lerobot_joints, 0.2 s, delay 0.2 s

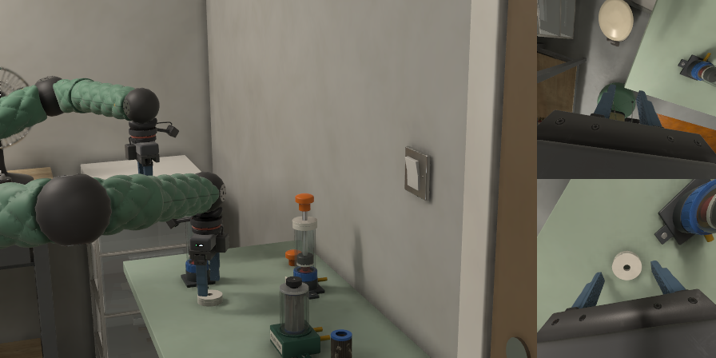R joints 115 58 -119 113 -81 78 87, 714 -335 45, 0 0 -100, 59 81 0, 82. L joints 105 33 -91 110 -76 92 -102, 679 20 183, 0 0 -100, 0 -100 0, 38. Torso joints 545. Camera 155 -1963 724, 39 89 -25, 91 -40 -2
{"right_j1.pos": 114.8, "right_j2.pos": 58.1, "right_j3.pos": -119.4, "right_j4.pos": 112.6, "right_j5.pos": -81.5, "right_j6.pos": 77.6, "right_j7.pos": 86.6, "right_grip.pos": 75, "left_j1.pos": 104.8, "left_j2.pos": 32.7, "left_j3.pos": -90.5, "left_j4.pos": 110.5, "left_j5.pos": -76.2, "left_j6.pos": 92.3, "left_j7.pos": -102.0, "left_grip.pos": 34, "t1.pos": 545.4}

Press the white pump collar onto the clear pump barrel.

{"right_j1.pos": 114.8, "right_j2.pos": 58.0, "right_j3.pos": -120.1, "right_j4.pos": 112.6, "right_j5.pos": -81.7, "right_j6.pos": 76.9, "right_j7.pos": 86.7, "right_grip.pos": 75, "left_j1.pos": 104.7, "left_j2.pos": 32.6, "left_j3.pos": -90.6, "left_j4.pos": 110.5, "left_j5.pos": -76.2, "left_j6.pos": 92.2, "left_j7.pos": -101.9, "left_grip.pos": 34, "t1.pos": 546.3}
